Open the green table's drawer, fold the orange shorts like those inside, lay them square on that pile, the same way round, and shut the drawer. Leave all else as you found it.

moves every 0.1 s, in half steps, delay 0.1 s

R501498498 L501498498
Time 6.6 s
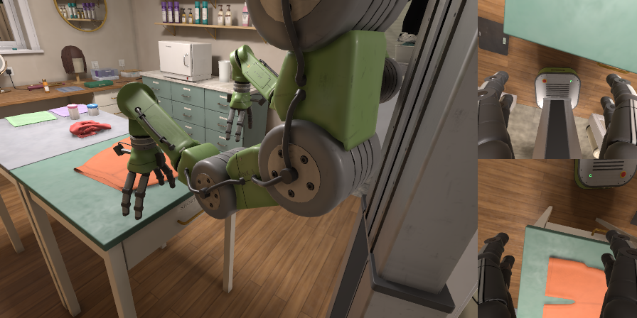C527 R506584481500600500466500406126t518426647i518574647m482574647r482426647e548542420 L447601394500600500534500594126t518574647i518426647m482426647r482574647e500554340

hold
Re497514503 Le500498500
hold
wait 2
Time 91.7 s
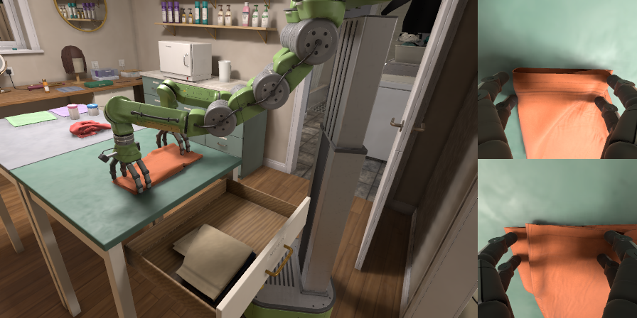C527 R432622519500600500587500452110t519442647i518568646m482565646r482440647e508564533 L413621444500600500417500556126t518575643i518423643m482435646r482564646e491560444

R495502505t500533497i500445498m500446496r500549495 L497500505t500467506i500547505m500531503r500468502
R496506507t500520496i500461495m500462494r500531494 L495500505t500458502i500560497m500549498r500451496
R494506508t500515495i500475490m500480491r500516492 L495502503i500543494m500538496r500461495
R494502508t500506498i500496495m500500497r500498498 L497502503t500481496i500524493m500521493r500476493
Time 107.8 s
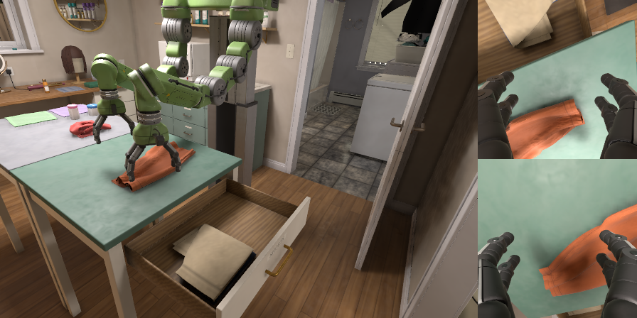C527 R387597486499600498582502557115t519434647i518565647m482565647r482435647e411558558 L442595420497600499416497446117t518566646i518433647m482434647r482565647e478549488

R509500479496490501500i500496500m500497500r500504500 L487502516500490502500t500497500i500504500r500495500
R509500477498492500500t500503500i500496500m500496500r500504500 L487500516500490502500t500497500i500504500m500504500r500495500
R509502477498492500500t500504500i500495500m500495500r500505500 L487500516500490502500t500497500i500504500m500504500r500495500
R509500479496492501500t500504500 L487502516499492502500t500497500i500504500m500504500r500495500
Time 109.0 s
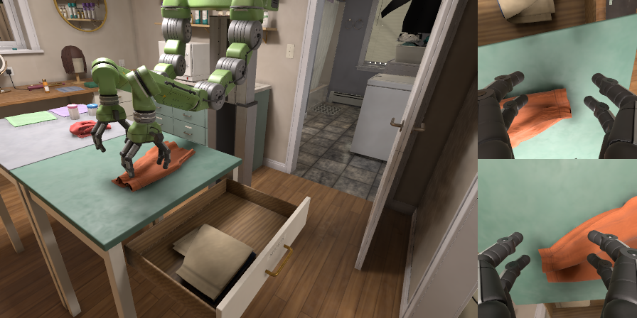C527 R392599471499600493570506571086t519447646i518548647m482551647r482451647e412555549 L434597428493600497428493431090t518554647i518448647m482449647r482548647e476555494

R507504486498494500500t500504500i500495500m500495500r500505500 L491504515500492502500t500496500i500504500m500505500r500495500
R507504486498494500500t500504500i500495500m500495500r500505500 L491504513500494502500t500496500i500504500m500505500r500495500
R506502484498492500500t500504500i500495500m500495500r500505500 L490504511500494502500t500496500i500504500m500505500r500495500
R507502486498494500500t500504500i500495500m500495500r500505500 L491504513499494502500t500496500i500504500m500505500r500495500
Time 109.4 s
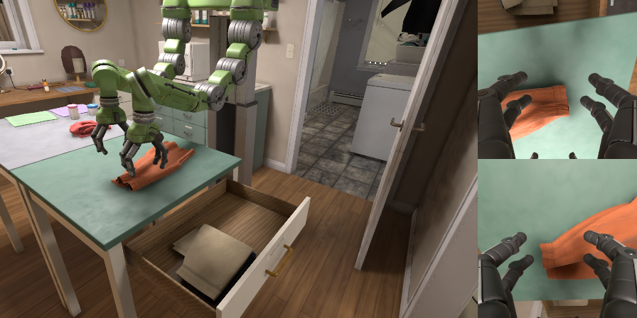C527 R394600467499600491566507575074t519452646i518542647m482545647r482458647e412554546 L431598430492600497433492427079t518548647i518453647m482456647r482541647e476557496

R507502486496494501500t500504500i500495500m500495500r500505500 L491504513499494502500t500496500i500505500m500505500r500495500
R507504488t500504500i500495500m500495500r500505500 L493504512500494502500t500496500i500505500m500505500r500495500
R505502486498496500500t500505500i500495500m500495500r500505500 L493506512500494502500t500496500i500505500m500505500r500495500
R505504488498494500500t500505500i500495500m500495500r500505500 L492506510500494500500t500495500i500505500m500505500r500495500
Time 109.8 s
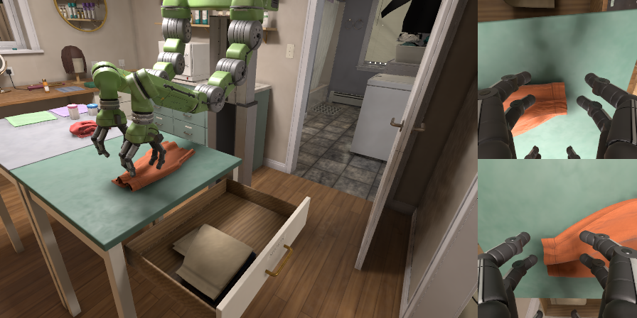C527 R395601463499599490564508576065t519457646i518537647m482540647r482462647e413554544 L430600432490599497436491424070t518544647i518457647m482461647r482537647e476558497

R505504488498494500500t500505500i500495500m500495500r500505500 L492506510500496500500t500495500i500505500m500505500r500495500
R506506490498496500500t500505500i500495500m500495500r500505500 L492504510499496502500t500495500i500505500m500505500r500495500
R506504490498496500500t500505500i500495500m500495500r500505500 L494506510499496502500t500495500i500505500m500505500r500495500
R504502491498496500500t500505500i500495500m500495500r500505500 L494504510500496502500t500495500i500505500m500505500r500495500
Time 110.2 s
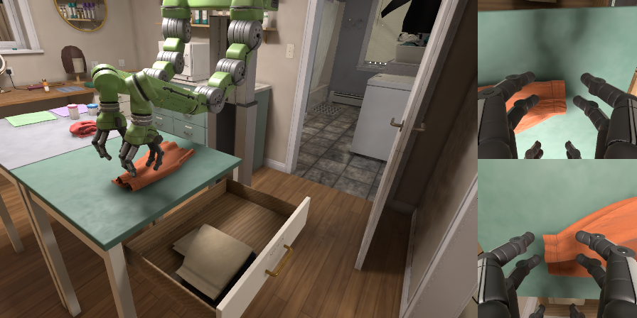C527 R396603460499599489561509579053t519463646i518532647m482534647r482468647e413552542 L428601434489599496438490422059t518538647i518463647m482466647r482531647e476560499

R504504491498496500500t500505500i500495500m500495500r500505500 L494506510500496500500t500495500i500505500m500505500r500495500
R504504491t500505500i500495500m500495500r500505500 L494506508500496500500t500495500i500505500m500505500r500495500
R504506493498496500500t500505500i500495500m500495500r500505500 L494506508500496500500t500495500i500505500m500505500r500495500
R504506493t500505500i500495500m500495500r500505500 L494506508500496502500t500495500i500506500m500505500r500495500
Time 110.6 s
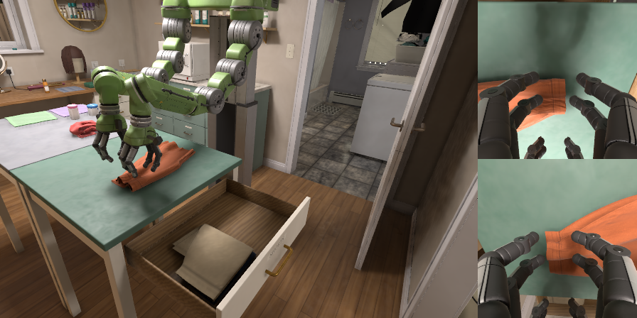C527 R397604458499599488559510580041t519469647i518526647m482529647r482474647e413551540 L426603435489599496441490420047t518532647i518468647m482472647r482525647e475561500

R504504493t500505500i500495500m500495500r500505500 L494508510t500495500i500506500m500505500r500495500
R505504495500498500500t500505500i500495500m500495500r500505500 L496508507498498500500t500495500i500506500m500505500r500495500
R503506497t500505500i500495500m500495500r500505500 L498506507498498500500t500495500i500506500m500505500r500495500
R503506495498498500500t500505500i500495500m500495500r500505500 L496506507t500495500i500506500m500505500r500495500
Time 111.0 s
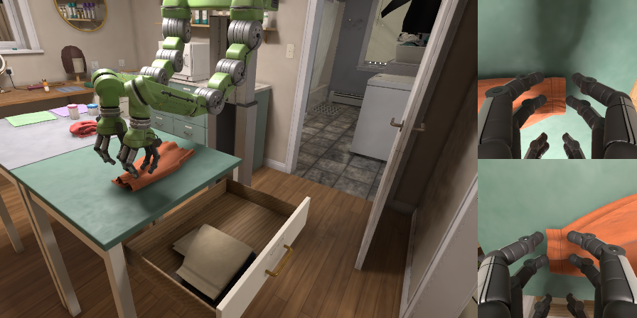C527 R398606456500599488557510581029t519475646i518520647m482523647r482479647e414550539 L425605436489599495443489419034t518526647i518475647m482478647r482520647e475562501

R503506497t500505500i500495500m500495500r500505500 L496508507500498500500t500495500i500506500m500505500r500495500
R503506497498498499500t500505500i500495500m500495500r500505500 L497508505t500495500i500506500m500505500r500495500
R501506498t500505500i500495500m500495500r500505500 L497508505t500495500i500506500m500505500r500495500
R502506500t500505500i500495500m500495500r500505500 L497508505t500495500i500506500m500505500r500495500
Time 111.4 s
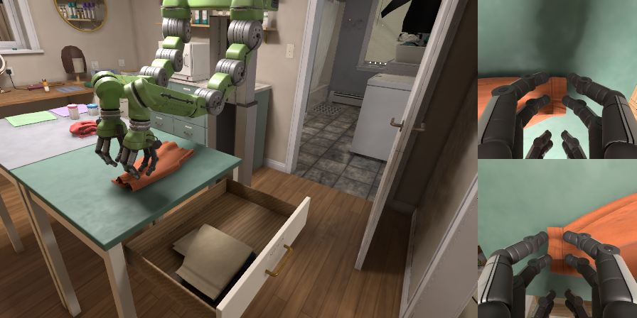C527 R398607454500599487556511582018t519481646i518515647m482517647r482485647e414550538 L424607437489599495444489418021t518519647i518482647m482483647r482514647e475562502

R502506500t500505500i500495500m500495500r500505500 L497508505t500495500i500506500m500505500r500495500
R502508500t500505500i500495500m500495500r500505500 L497508505t500495500i500506500m500505500r500495500
R502508500t500505500i500495500m500494500r500505500 L497508505t500495500i500506500m500506500r500495500
R502510500t500505500i500495500m500494500r500506500 L499510504t500495500i500506500m500506500r500495500
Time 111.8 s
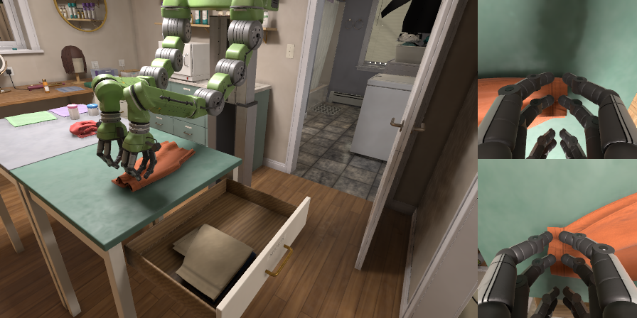C527 R399609453500599487556511582006t519488646i518509647m482512647r482491647e414550538 L424609437489599495444490418008t518513647i518489647m482489647r482508647e475563502

R502512500t500505500i500496500m500494500 L499512502t500495500i500506500m500506500
R502514500t500505500i500497500m500495500 L499516502t500495500
R502516501t500505500 L497516505t500495500i500503499
R502518501t500508497i500487494m500487494r500513494 L499516504t500496499i500507497m500508497r500492497
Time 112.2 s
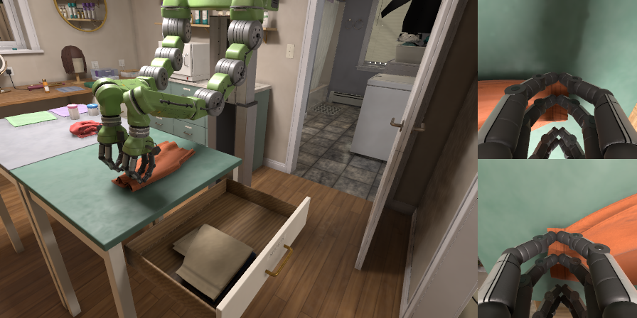C527 R399612452500599487556510582000t519493647i518506647m482507648r482494648e414549537 L423613437489599495443490418000t518508647i518494648m482493648r482506648e475563502

R502518501t500504498i500492497m500492497r500508497 L499518502t500487493i500522488m500522488r500478488
R502520501i500493497m500493497r500506497 L499520502500498502500t500492496i500514493m500515493r500486493
R500520502m500493497r500507497 L499518504t500492496i500515493m500515493r500484493
R500518502t500515492i500477487m500477487r500524487 L500518502t500481489i500530482m500531481r500469481
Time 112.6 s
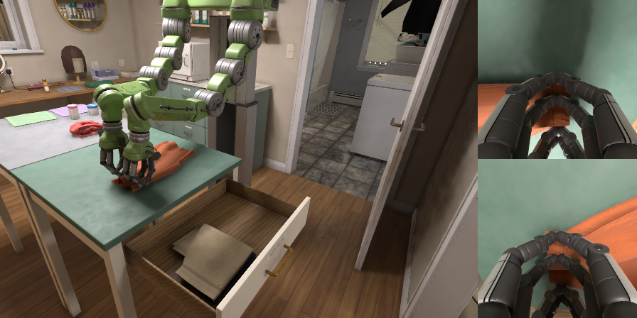C527 R399617452500599487556511582000t519493647i518505647m482506647r482494647e414550536 L423617437488599496444490418000t518506646i518495647m482494647r482505647e475564503

R501516504t500526484i500463474m500463474r500538474 L500518502t500471480i500542467m500543466r500457466
R501510504t500531479i500457465m500457465r500544464 L500510502t500470480i500542466m500544465r500457465
Rr500543465 L501502504t500471480m500543465
Rm500457466
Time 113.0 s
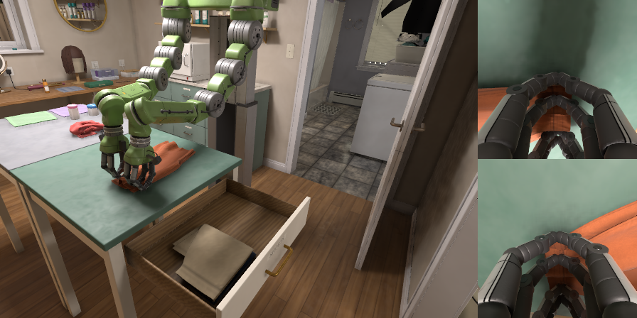C527 R399620452500599487556511582000t519495646i518504646m482506647r482496646e414550536 L423620437488599495444489418000t518505646i518496646m482495647r482504647e475565503

Rt500529480
hold
R501500504
L500500502
R500500502 L500502502
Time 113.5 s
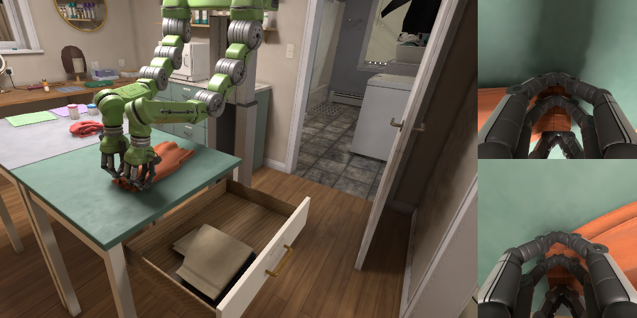C527 R399621452500599487556511582000t519495646i518504646m482505647r482496646e414550536 L423620437488599495444489418000t518505646i518496646m482495647r482504647e476565503

R499500502
R499502504
R501502504 L499500502
hold
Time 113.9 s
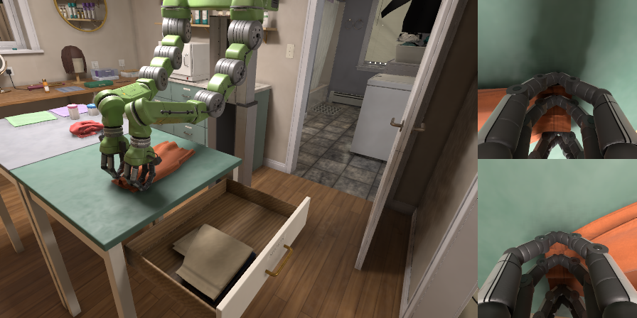C527 R399621452500599487556511582000t519495646i518504646m482505647r482496646e414549536 L423621437488599495444489418000t518505646i518496646m482495647r482504647e476565503

R501500504
R501502504 L500500502
L500502502
R500502502
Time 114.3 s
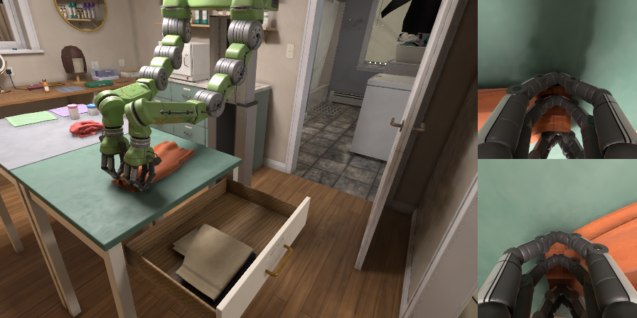C527 R399621452500599487556511582000t519495646i518504646m482505647r482496646e414549536 L422621437488599495444489418000t518505646i518496646m482495647r482504647e475565503

hold
R499502504
L500502502
hold
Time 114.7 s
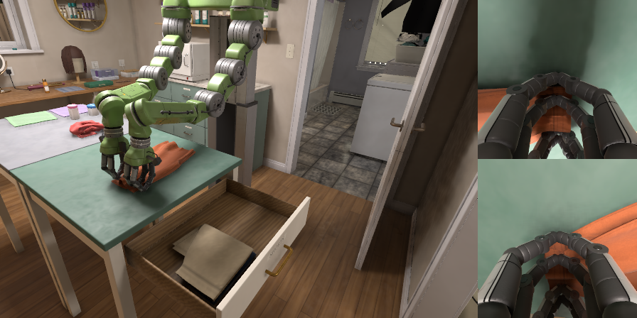C527 R399621452500599487556511582000t519495646i518504646m482505647r482496646e414549535 L422621437488599495444489418000t518505646i518496646m482495647r482504647e475565503

Lm500543466
L500502502
R500504502
L502502501
R499502504 L506502499
L507502496
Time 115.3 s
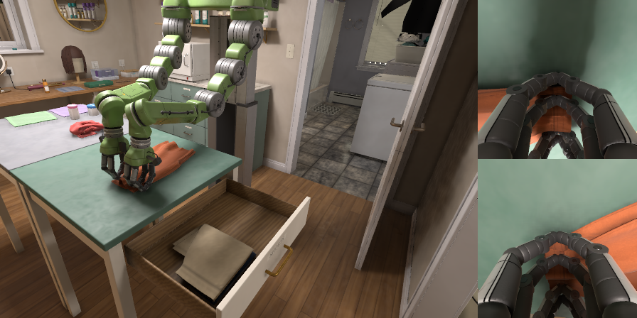C527 R399621452500599487556511582000t519495646i518504646m482505647r482496646e414549535 L423621438488599495444489418000t518505646i518496646m482495647r482504647e475565503

L507502496
R497502505 L509502496
L509504496
R497504505 L508504498
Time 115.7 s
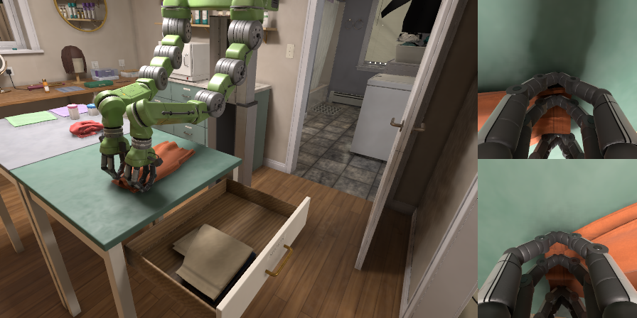C527 R399621452500599487556511582000t519495646i518504646m482505647r482496646e414549536 L424621436488599495444489418000t518505646i518496646m482495647r482504647e476565503

L508502498
R497502505 L509504496
L509504496500500498500
R497504505 L509504496
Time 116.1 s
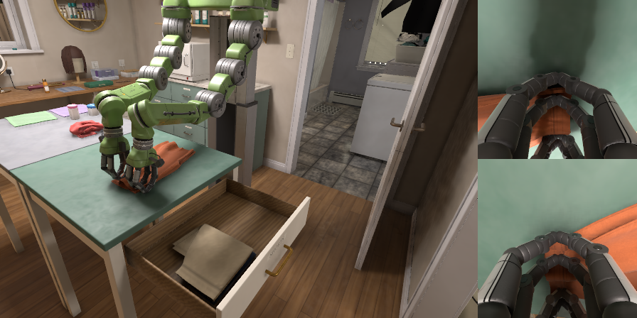C527 R399621452501599487556511582000t519495646i518504646m482505647r482496646e413549536 L425622436487599495444489418000t518505646i518496646m482495647r482504647e477565502

R497504505 L509504496
L511504495
R496504507 L512504497
L510504498
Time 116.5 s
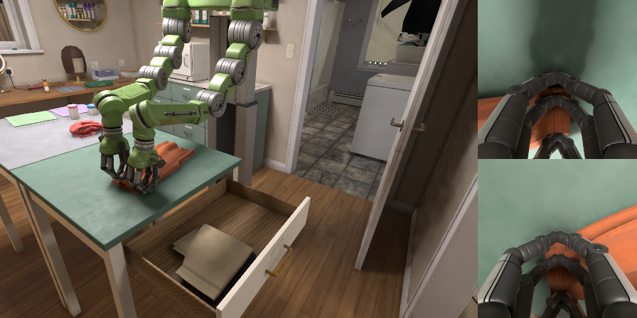C527 R399622452501599487556511582000t519495646i518504646m482505647r482496646e413549536 L427622434488599495444489418000t518505646i518496646m482495647r482504647e477565501

L509504496
L509504496
R498504507 L510504498
R496504507 L510506498
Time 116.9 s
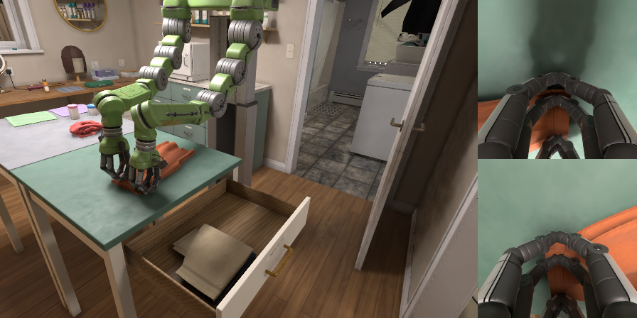C527 R399622452500599486556511582000t519495646i518504646m482505647r482496646e413550536 L428622433488599495444489418000t518505646i518496646m482495647r482504647e478565501

L512506497
L508504498
hold
hold
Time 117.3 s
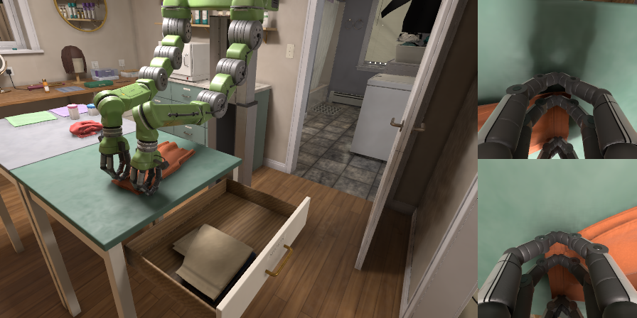C527 R398622452501599486556511582000t519495646i518504646m482505647r482496646e413550536 L429622433488599496444489418000t518505646i518496646m482495647r482504647e478565501

R497496505 L504494501
R497486505 L504484501
R497478505 L502478501
R499472504 L500474502
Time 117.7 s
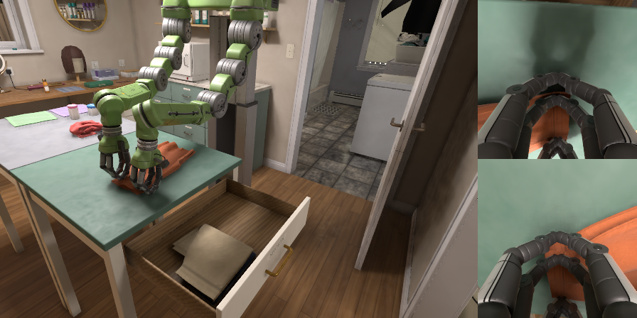C527 R398620452500599487556511582000t519495646i518504646m482505647r482496646e413550536 L430620432488599495444490418000t518505646i518496646m482495647r482504647e478565501

R501474504 L499474504
R501474506 L500474506
R503474514 L503474514
R504472524 L508474523
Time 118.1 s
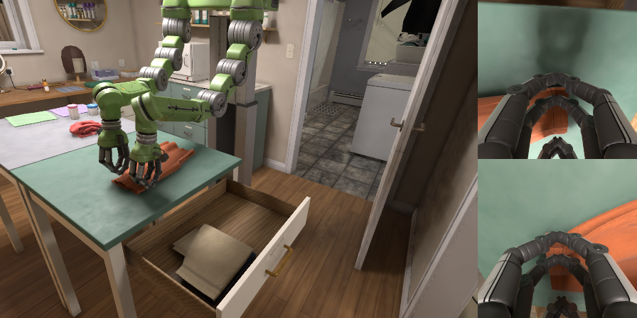C527 R398615453500599487556511582000t519495646i518504646m482505647r482496646e413550537 L430615433488599495444489418000t518505646i518496646m482495647r482504647e478564501

R507476537t500528480i500459466m500458466r500540466 L511476534t500474482i500538470m500539469r500462469
R510482549t500523485i500466474m500465474r500534474 L515480544t500480488i500530479m500531478r500469478
R514490556t500516489i500474482m500473482r500526482 L517490551t500487492i500522487m500523486r500478486
R515496560502500500500t500509494i500483490m500482489r500516490 L518496557t500494496i500512493m500513492r500488492
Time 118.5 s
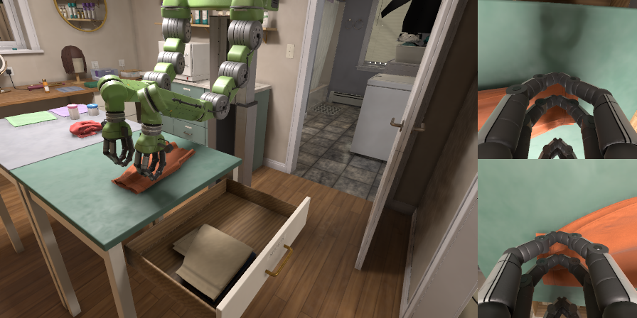C527 R400610461500599486556511582000t519495645i518504646m482505647r482496646e415556544 L432610440488599495444489418000t518505646i518496646m482495647r482504647e480567505

R515500566504500499500t500502498i500494497m500492496r500506496 L522500564501500498500t500501499i500502499m500503498r500498498
R517500574t500499499i500499499m500497498r500502498 L524500570503500497500i500501499
R521500583504500499500m500498498r500502498 L526500578503500497500t500500499m500503498r500497498
R522500589506500499500i500499499 L528500586503500497500m500503498r500497498
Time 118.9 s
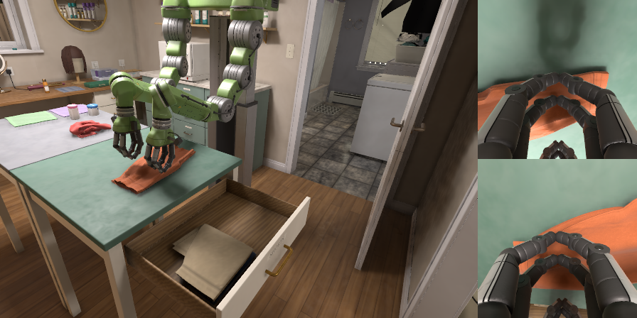C527 R404610478500599488556510582000t519491645i518505646m482506646r482494646e418566559 L438610456489599496444490418000t518509645i518495646m482494646r482506646e487575518

R524502595506500499500 L531502589503502495500
R524502597506498499500 L531502591505500495500
R524502597508498498500t500497501i500503501m500502501r500497501 L530502594505500497500t500504501i500497501m500496501r500504501
R524502595508500498500 L531502591505500497500t500502501m500498501r500502501
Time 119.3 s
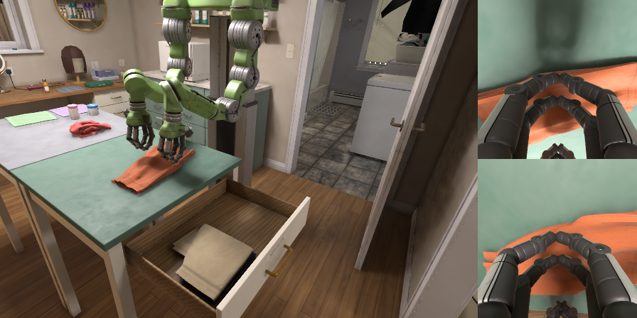C527 R408610496501600490556507583000t519491645i518505646m482507646r482494645e421571572 L444610473491600497444493417000t518509645i518495646m482493646r482507646e492578528

R525502591508500498500r500498501 L531504589505500495500
R524504587506500499500i500500501m500500501r500500501 L528504586505500495500t500499500i500499500m500501500r500499500
R522504581506500499500t500500501m500499500r500501500 L526504580505500497500t500498500i500501500m500502500r500498500
R519504576506500499500t500501501i500498500m500498500r500502500 L524504572505500497500t500498500m500502500r500498500
